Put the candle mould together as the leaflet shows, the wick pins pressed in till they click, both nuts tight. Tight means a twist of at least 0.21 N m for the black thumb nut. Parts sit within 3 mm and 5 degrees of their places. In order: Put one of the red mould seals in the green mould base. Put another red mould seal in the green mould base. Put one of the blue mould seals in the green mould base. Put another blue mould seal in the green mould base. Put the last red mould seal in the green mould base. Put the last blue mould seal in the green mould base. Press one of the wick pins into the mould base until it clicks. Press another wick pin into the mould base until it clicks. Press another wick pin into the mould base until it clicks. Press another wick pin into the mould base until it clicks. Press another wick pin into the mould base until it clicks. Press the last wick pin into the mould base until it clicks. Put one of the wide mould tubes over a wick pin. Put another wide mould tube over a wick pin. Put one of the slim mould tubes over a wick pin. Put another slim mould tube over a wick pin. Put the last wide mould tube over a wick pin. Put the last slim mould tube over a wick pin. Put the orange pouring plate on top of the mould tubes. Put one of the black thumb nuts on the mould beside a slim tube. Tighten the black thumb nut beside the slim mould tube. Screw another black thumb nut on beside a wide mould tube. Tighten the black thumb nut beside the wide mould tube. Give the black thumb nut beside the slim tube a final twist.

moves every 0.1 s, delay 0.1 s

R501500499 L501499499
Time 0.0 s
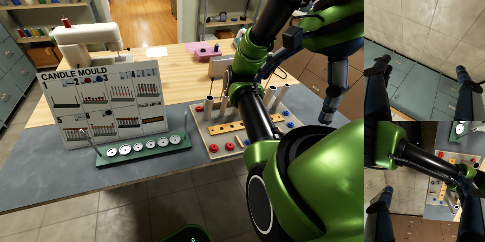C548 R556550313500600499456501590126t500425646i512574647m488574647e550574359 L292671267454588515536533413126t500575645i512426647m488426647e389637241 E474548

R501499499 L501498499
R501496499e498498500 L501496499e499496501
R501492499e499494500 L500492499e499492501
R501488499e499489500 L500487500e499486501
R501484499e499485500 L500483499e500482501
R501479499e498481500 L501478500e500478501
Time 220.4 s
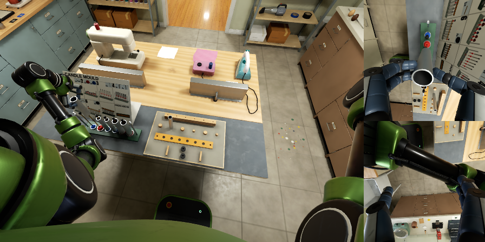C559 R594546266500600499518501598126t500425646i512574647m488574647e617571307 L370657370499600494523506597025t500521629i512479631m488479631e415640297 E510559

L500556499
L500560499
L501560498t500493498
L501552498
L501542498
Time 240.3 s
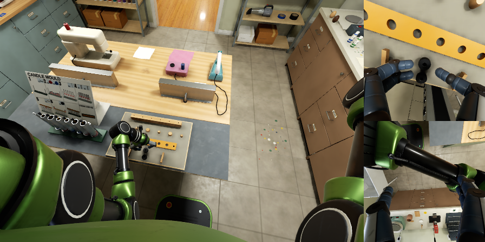C559 R594546266500600499518501598126t500425646i512574647m488574647e617571307 L447717334499600501600501504039t500528629i512473631m488473631e451657249 E510559

hold
hold
hold
hold
hold
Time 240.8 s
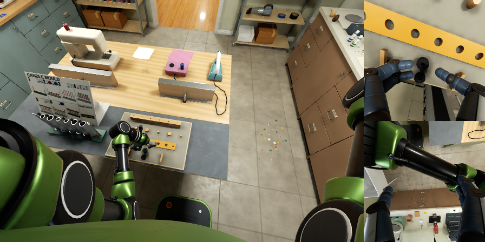C559 R594546266500600499518501598126t500425646i512574647m488574647e616571307 L447717334498600500600502504039t500528629i512473631m488473631e450657249 E510559

hold
L500498499
hold
L499498499
hold
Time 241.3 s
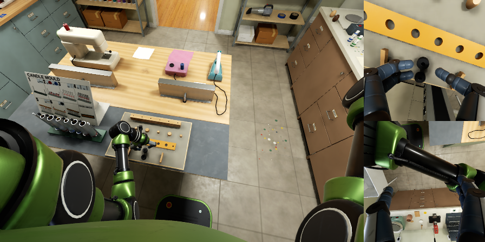C559 R594547267500600499518501598126t500425646i512574647m488574647e616571307 L446716334498600501600502504039t500528629i512473631m488473631e449657249 E510559

hold
L498501497500501500500t500499500i500501500m500501500
L497502495t500497499i500503499m500503499
L497507495t500499500i500501500m500501500
L498511497t500497499i500503499m500503499
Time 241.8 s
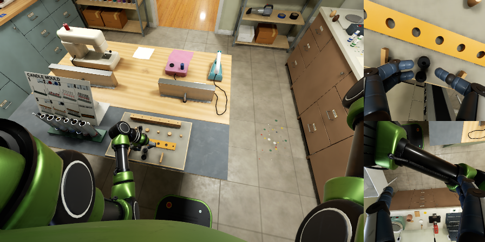C559 R594546266500600499518501598126t500425646i512574647m488574647e616571307 L446717333498600500600502503036t500527629i512474630m488474630e450657249 E510559

L499518499t500499500i500501500m500501500
L499521500t500497499i500503499m500503499
L499519499t500499500i500501500m500501500
L499514499t500497501i500503501m500503501
L499508499500501500500t500497501i500504501m500504501
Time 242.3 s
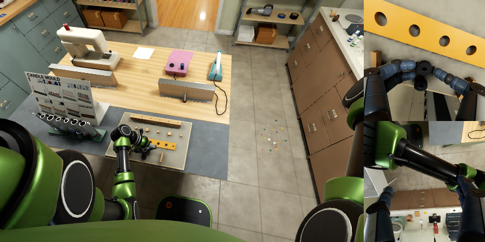C559 R594546267500600499518501598126t500425646i512574647m488574647e616571307 L446723333498600500600502503031t500525628i512476630m488477630e450657249 E510559

Lt500496501i500504501m500505501
Lt500496500i500505500m500505500
Lt500495500i500505500m500505500
Lt500499499i500501499m500501499
Lt500497498i500502498m500503498
Lt500494496i500504497m500504497
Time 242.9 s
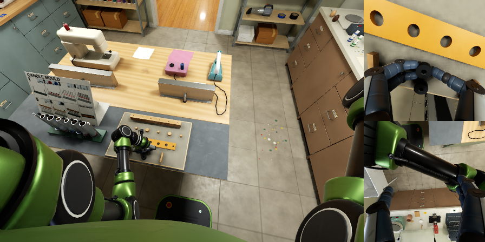C559 R594546267500600499518501598126t500425646i512574647m488574647e616571307 L446725333498600500600502502023t500521630i512481631m488481631e450657250 E510559

Lt500493496i500505497m500505497
L500498499i500505498m500505498
L500495499
L500490499t500494498
L502485499
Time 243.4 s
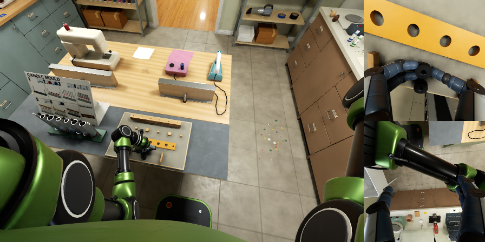C559 R594546266500600499518501598126t500425646i512574647m488574647e616571307 L446725333498600500600502502021t500520628i512481630m488482630e450657249 E510559

L505484500
L510485500
L514489500
L517494500
L518500500
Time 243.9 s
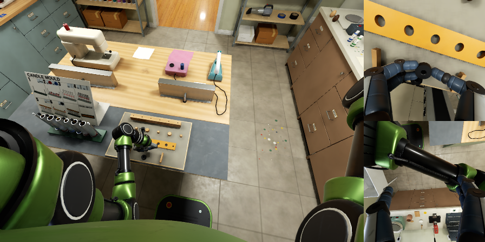C559 R594546267500600499518501598126t500425646i512574647m488574647e616571307 L449719333498600500600502502021t500519629i512481630m488482630e450657248 E510559

L517504500
L513509500
L509512500
L505514500
L502512500
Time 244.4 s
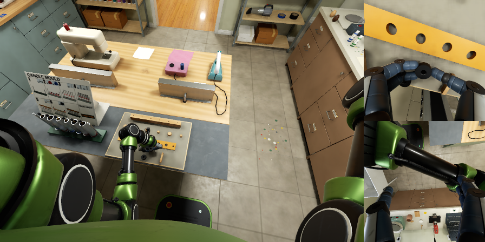C559 R594546267500600499518501598126t500425646i512574647m488574647e616571307 L456722334498600500600502502021t500519629i512481630m488482630e449657248 E510559

L500510499
L499506499
L499504499
hold
hold
